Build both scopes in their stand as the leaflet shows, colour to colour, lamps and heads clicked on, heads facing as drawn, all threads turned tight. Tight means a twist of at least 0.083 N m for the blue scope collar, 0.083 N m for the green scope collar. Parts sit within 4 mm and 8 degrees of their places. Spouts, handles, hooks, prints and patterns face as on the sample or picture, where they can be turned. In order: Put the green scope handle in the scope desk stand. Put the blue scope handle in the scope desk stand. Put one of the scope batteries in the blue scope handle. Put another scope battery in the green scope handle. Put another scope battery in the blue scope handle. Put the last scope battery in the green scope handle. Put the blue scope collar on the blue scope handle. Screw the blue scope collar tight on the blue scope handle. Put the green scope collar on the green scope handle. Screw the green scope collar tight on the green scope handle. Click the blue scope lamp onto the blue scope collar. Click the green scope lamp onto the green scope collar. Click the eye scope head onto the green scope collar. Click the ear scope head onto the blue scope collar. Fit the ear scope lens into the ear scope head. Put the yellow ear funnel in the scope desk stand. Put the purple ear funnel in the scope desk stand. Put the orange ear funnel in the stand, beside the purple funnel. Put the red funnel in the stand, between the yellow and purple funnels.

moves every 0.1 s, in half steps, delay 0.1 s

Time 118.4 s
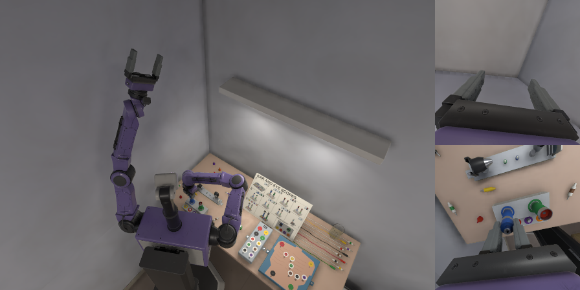C547 R454870471500600501568501427026e529790443 L440604452537412531564548560094e393728413

R503522501498642501500e479466500
R503522501498642501500e477466499
R502522499498642501500e474466498
R502522499498642501500e471464497
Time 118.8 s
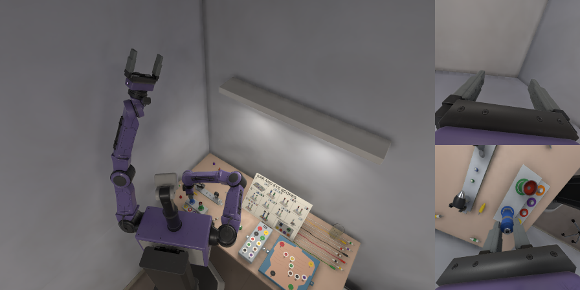C547 R454870471500600501496501400026e526783442 L440604452537412531564548560094e393728413

R502522499497642499500e470464495
R502522499497642499500e465464494
R502522499498642501500e464464492
R502522499498642501500e461462491
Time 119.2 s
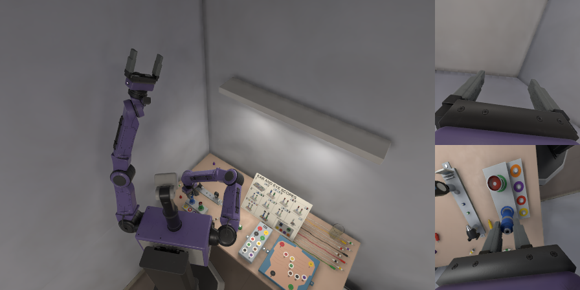C547 R454870471500600501426500433026e521775441 L440604452537412531564548560094e393728413

R502522499498642501500e458464488
R502522499498644501500e455464488
R502522499498644501500e451464485
R502522499498640501500e449466484
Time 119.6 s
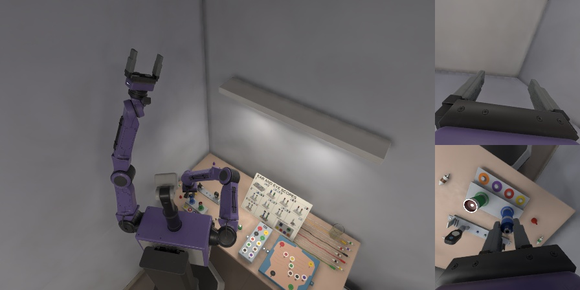C547 R454870471500600500400500506026e515768439 L440604452537412531564548560094e394728412

R502522499498624501500e451472485
R500520500498604501500e457480487
R500510500500568500500e472486490
R499502498500536500500
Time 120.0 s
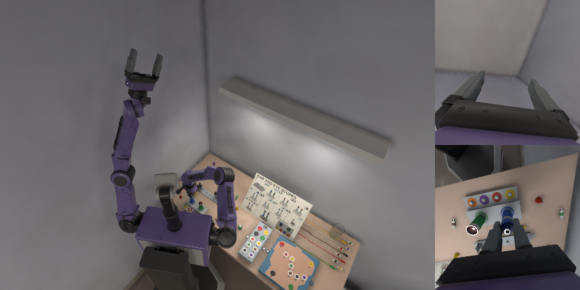C547 R454870471500600500426500567026e508762436 L440604452537412531564548560094e394728412

R499500498
hold
hold
hold
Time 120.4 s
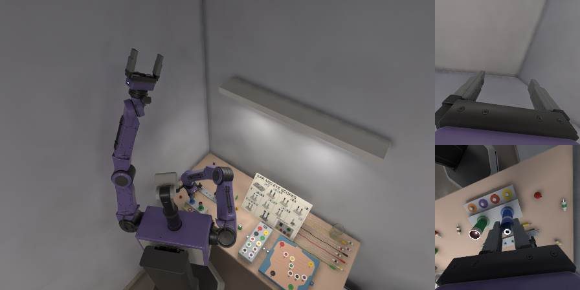C547 R454870471500600500433500574026e506760435 L440604453537412531564548560094e394728412

R499500498500500500512
hold
R500500500
hold
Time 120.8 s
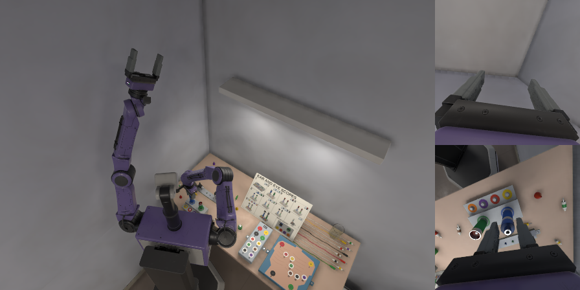C547 R454870471500600500433500574038e506760435 L440604453537412531564548560094e394728412

R500500500500494500500
R500500500500456500500
R500500500500412500500e536526517
R500500500500378500500
R503500501500362500500
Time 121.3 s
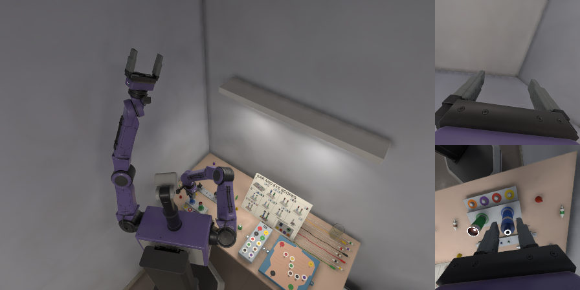C547 R454870471500600500419500559038e508762436 L440604453537412531564548560094e394728412

R503502501500358500500e552548522
R503502501500356500500
R500500500500356500500e546554519
R500500500500356500500
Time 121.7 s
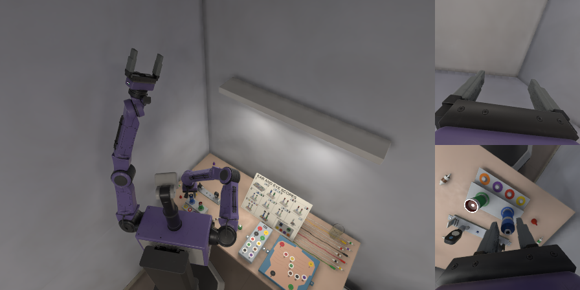C547 R454870471500600500401500485038e517769439 L440604453537412531564548560094e394728412

R500500500500356500500e536552513
R500500500500356500500
R500500500500356500500e531552508
R500500500500356500500
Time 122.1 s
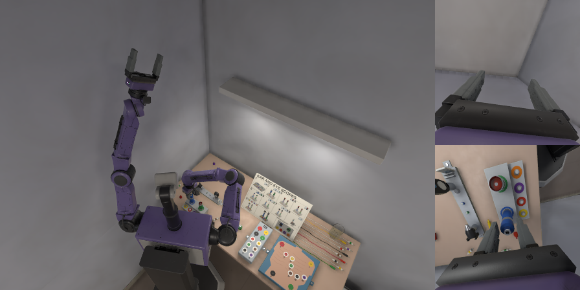C547 R454870471500600500452500412038e524779442 L440604453537412531564548560094e394728412

R500502500501356502500e526552507
R500502500501356502500
R500502500500356500500e521550505
R500500500500358500500
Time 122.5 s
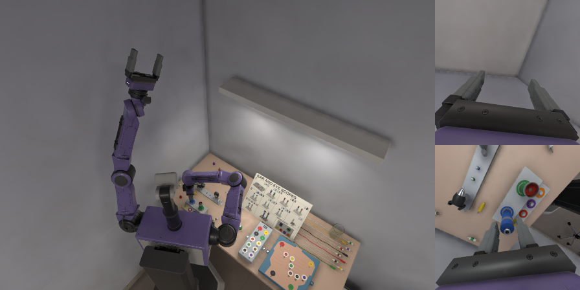C547 R454870471500600500531500405038e528787443 L440604453537412531564548560094e394728412

R501500502502374499500e514542501
R501500502500396500500
R500500500500432500500
R500500500500464500500
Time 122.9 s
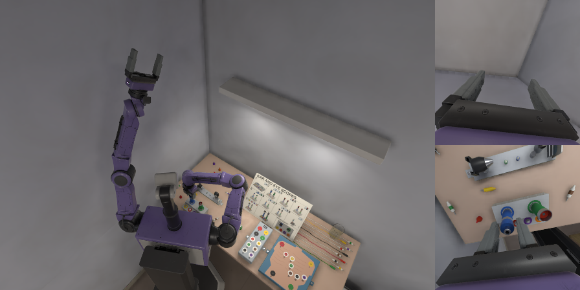C547 R454870471500600500581500441038e529792443 L440604453537412531564548560094e394728412

hold
hold
hold
hold
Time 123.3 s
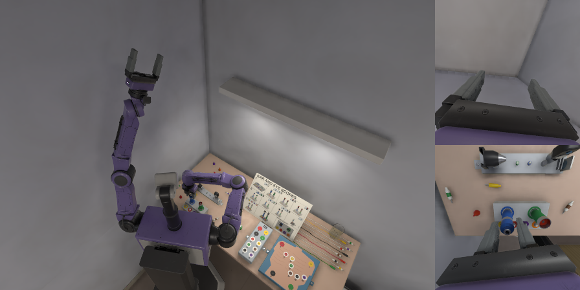C547 R454870471500600500589500455038e530793443 L440604453537412531564548560094e394728412

R500500500500500500462
hold
hold
hold
hold
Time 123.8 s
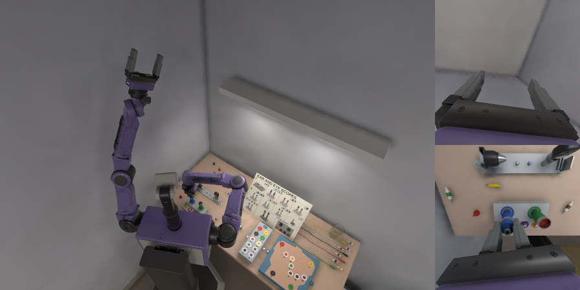C547 R454870471500600500589500455026e530793443 L440604453537412531564548560094e394728412

hold
R499512498
R499520498500508500500
R500522500500546500500e496504502
R500522500500588500500e494492501
R500522500500622500500e491480500
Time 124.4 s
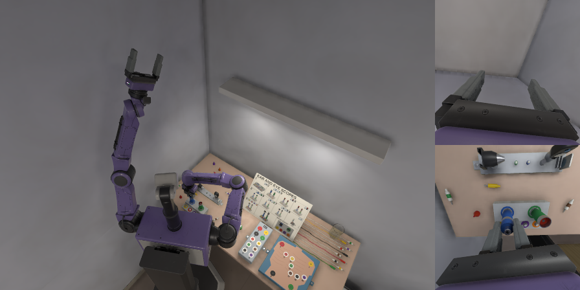C547 R454870471501600500586500449026e529792443 L440603452537412531564548560094e394728412

R500522500500638500500e487470500
R500522500500644500500e484466499
R502522499500646500500e481464499
R502522499500646500500e478464498
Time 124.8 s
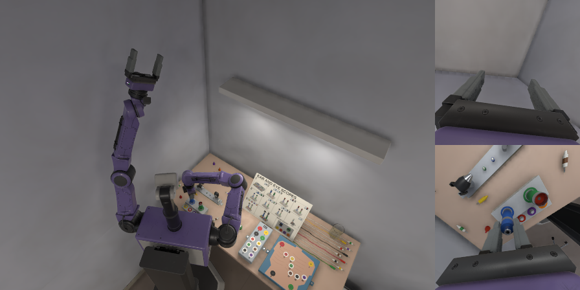C547 R454870471500600500532500405026e527787443 L440604452537412531564548560094e394728413

R502522499500646500500e476462497
R501522502498646501500e470462495
R501522502498646501500e468462494
R501522502498646501500e465460494
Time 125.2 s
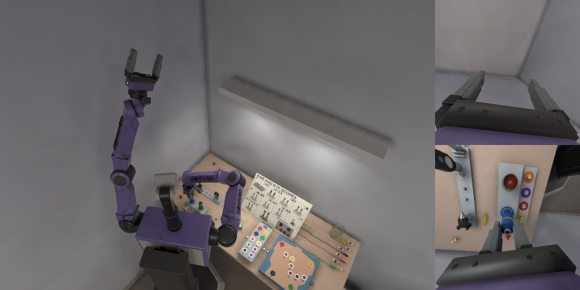C547 R454870471500600500453500412026e524779442 L440604452537412531564548560094e393728413

R502522499500646500500e461460491
R502522499499646498500e459460490
R502522499499646498500e455462488
R503522501497646499500e452462487
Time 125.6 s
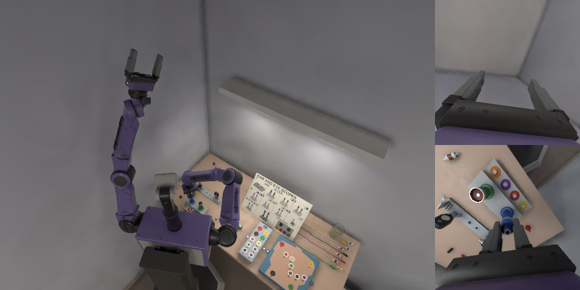C547 R454870471500600501403500474026e518772440 L440604452537412531564548560094e394728412

R503522501498644501500e450464486
R502522499498628501500e451470485
R502520499500606500500e458476488
R502510499499570498500
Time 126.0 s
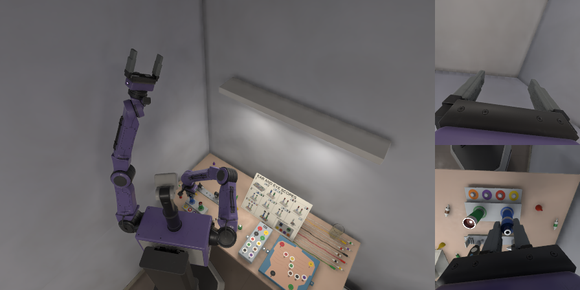C547 R454870471500600500413500550026e511764437 L440604452537412531564548560094e394728413

R500502504500474500500
hold
hold
hold
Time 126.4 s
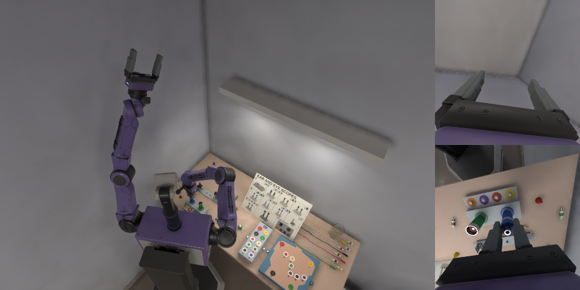C547 R454870471500600500419500558026e510763436 L440604453537412531564548560094e393728413

R499502503501496502500
hold
R499512503
R498524501
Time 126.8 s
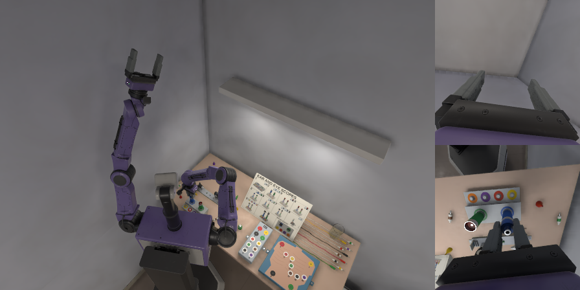C547 R454870471500600500415500553026e510764437 L440604453537412531564548560094e393728413

R498528501501504502500
R498528501501512502500
R499528503500518500500
R498504505500500500500
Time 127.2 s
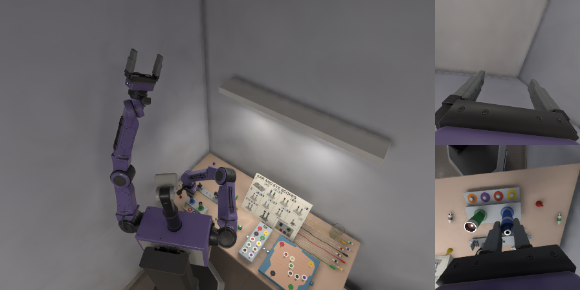C547 R454870471500600500416500554026e510764437 L440603451537412530564548560094e393728413

L499502514
hold
R500504504
hold
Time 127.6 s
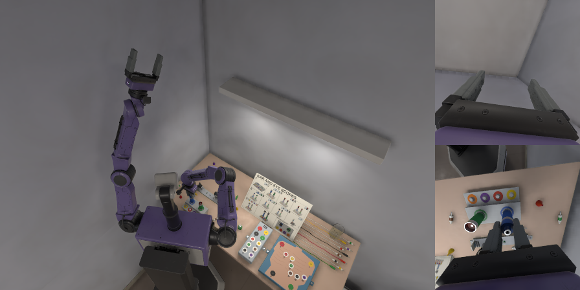C547 R454870471500600499416501554026e509763437 L440604453537412531564548560094e394728413

R500500500500500500500
hold
hold
hold
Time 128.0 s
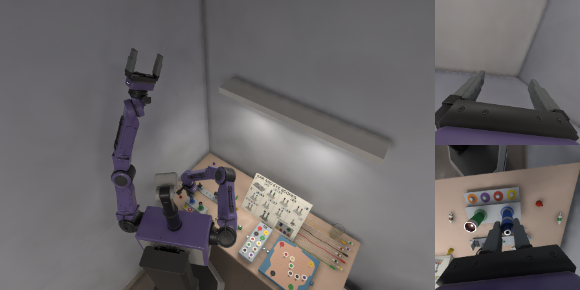C547 R454870471501600499416501554026e509763437 L440604453537412531564548560094e394728412

hold
R499502503501500502515
R499504503503500501500 L500500500
hold
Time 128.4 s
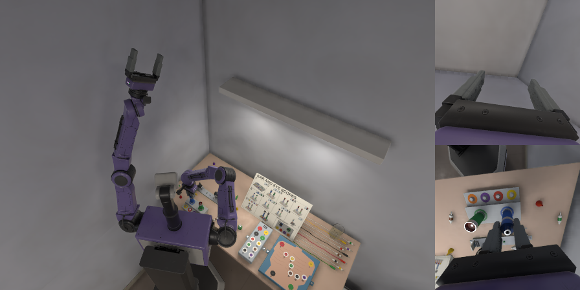C547 R454870471500600499416501554041e509763437 L440604453537412531564548560094e394728412

hold
hold
R500500500
hold
hold
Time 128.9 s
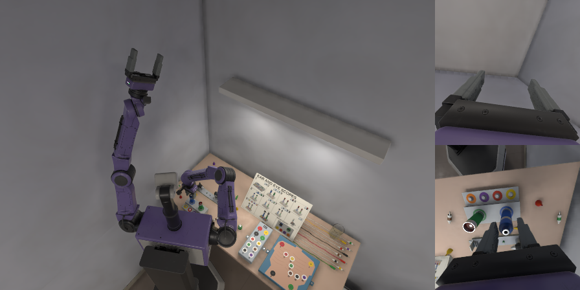C547 R454870472500600500416500554041e509763437 L440604453537412531564548560094e394728412

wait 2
R500482500
R504462498500498500500
R525444491500490500500
R550442483500480500500e563464474
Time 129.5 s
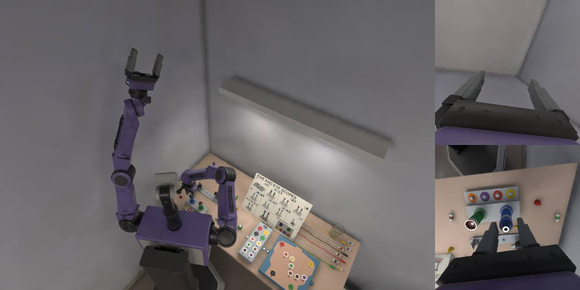C547 R454867472500600500416500554041e510762436 L440604453537412531564548560094e394728412

R574458472500470500500e585470473
R589478467500464500500 L504500498
R591494468500464500500
R582504470498468501500
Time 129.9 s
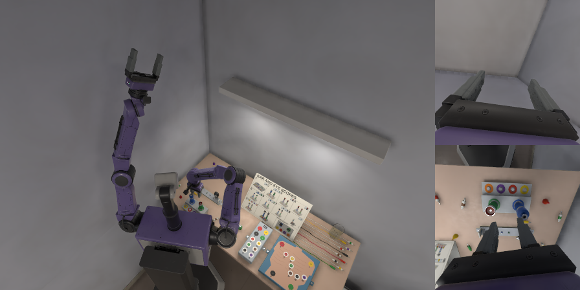C547 R465860468500600501408499539041e521757432 L440604453537412531564548560094e394728412

R564506475499476498500
R545506483499482498500
R526502489
R513500495
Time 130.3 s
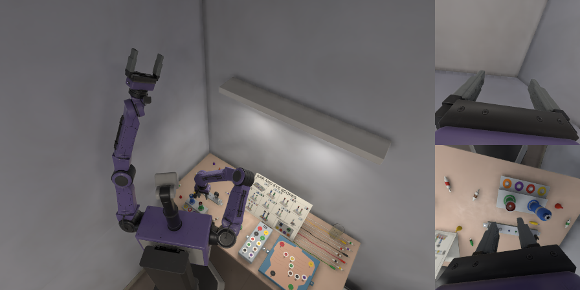C547 R476861464500600501404500526041e532755428 L440604453537412531564548560094e394728412

hold
hold
hold
B499500499
B494500489
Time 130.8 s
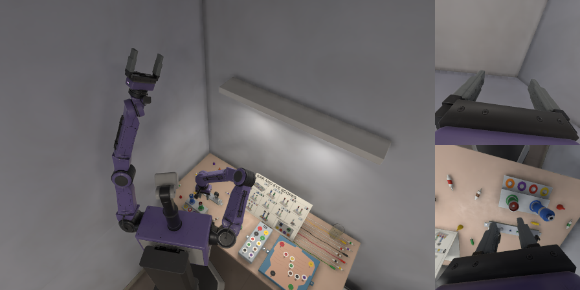C547 R477861464500600500403500525041e533755427 L440604453537412531564548560094e394728412

B485500474
B479501463
B481501466
B489500482
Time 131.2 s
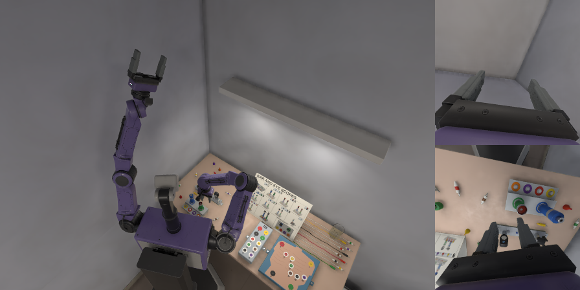C547 R482861457500600500405500531041e536755416 L444604450539413529568548555094e396728410

hold
hold
hold
hold
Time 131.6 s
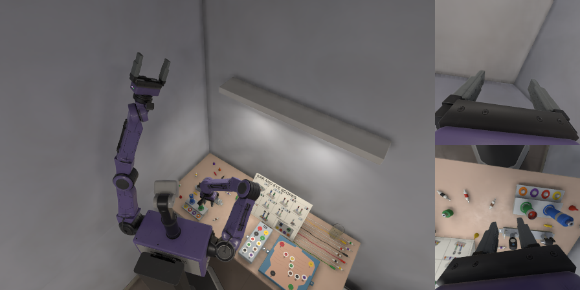C547 R485861452500600500406500535041e537755411 L447604445540412527570548553094e397728409

hold
hold
hold
hold
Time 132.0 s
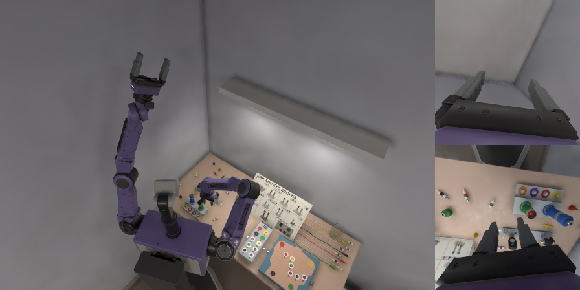C547 R485861452500600501406500534041e537755411 L447604444540412527569548553094e397728409

hold
hold
hold
hold
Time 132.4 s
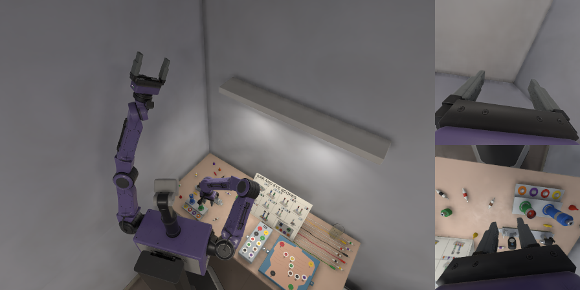C547 R484861453500600500406500534041e537755411 L447604446540412527570548553094e397728409

hold
R519508492500492500500
R540518481500484500500
R572528464500470500500e563514474
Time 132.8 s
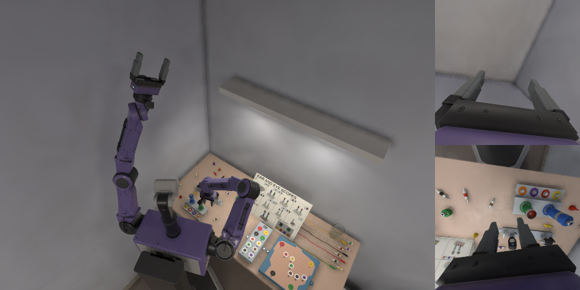C547 R485861452500600500406500534041e537755411 L447604446540412527570548553094e397728409

R596538451500460500500e583522461
R613544445500454500500e596530450
R617548443500452500500e597534440
R619548442499452498500e597538431
